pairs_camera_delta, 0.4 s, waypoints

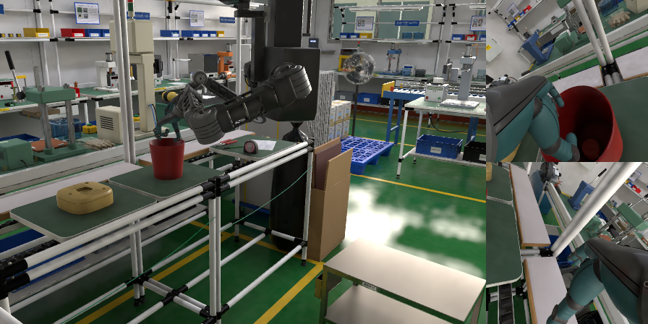R -317 -221 2093, -2 96 30, -98 4 -20, 96, tips 15 -12 123, 21 106 124, 4 106 125, -13 107 122. L -319 -88 1779, -6 95 31, 98 12 -18, 34, tips 15 -13 110, 15 -80 110, 6 -44 73, -10 -40 65. Base. Camera 1442, 1 -96 -30

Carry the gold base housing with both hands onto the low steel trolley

R: position x=+0 y=+0 z=+0 thumb thumb_x=+0 thumb_y=+0 thumb_z=+0 | L: position x=+1 y=-53 z=-15 grip=-1 thumb thumb_x=+0 thumb_y=+0 thumb_z=+0 index index_x=+0 index_y=+0 index_z=+0 middle middle_x=+0 middle_y=+0 middle_z=+0 ring ring_x=+0 ring_y=+0 ring_z=+0
